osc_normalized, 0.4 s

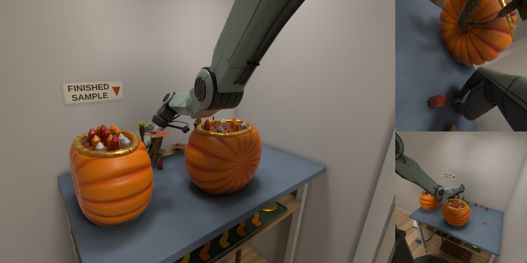R 668 -97 24, 33 1 -95, -5 100 0, 3, tips 19 40 148, 21 72 150, 8 53 83, -13 49 74. Base. Camera -13 336 414, 64 -70 -31, -74 -68 2

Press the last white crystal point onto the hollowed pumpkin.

[0.002, -0.014, 0.135, 0.000, 0.000, 0.000, 1.00, 0.000, 0.000, 0.000, 0.000, 0.000, 0.000, 0.001, 0.001, -0.030, 0.000, 0.008, -0.029, 0.000, 0.000, 0.000]
